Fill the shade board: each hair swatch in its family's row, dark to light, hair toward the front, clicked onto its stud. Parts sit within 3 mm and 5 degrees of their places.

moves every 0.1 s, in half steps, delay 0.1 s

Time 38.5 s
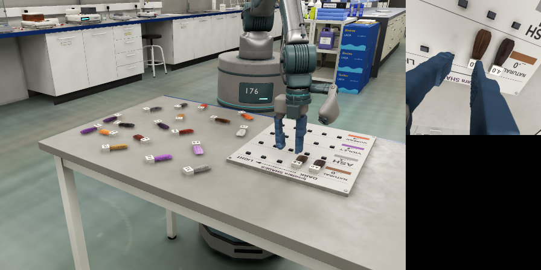C524 R564612475507600495585492448035e561489554

R428500584502488500500
R428500584502488500500
R428498582502488500500
R428498582500488500500
R428498582500488500500
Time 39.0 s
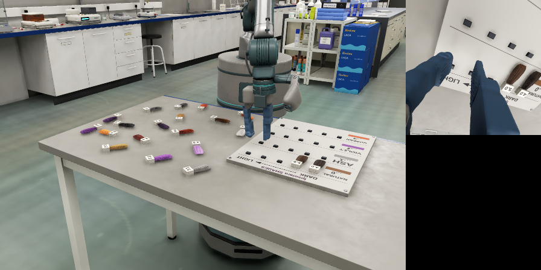C524 R545612498508600496590491458035e550476563

R430500585502488500500
R430500585502488500500
R430498583502488500500
R430498583502488500500
R430500583502488502500
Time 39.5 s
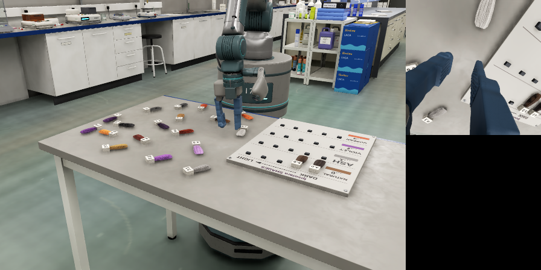C524 R525612520509600497594490468035e537468572

R430498583502490502500
R430498585502490500500
R430498585500488500500
R430500583500488502500
R430500583502488502500
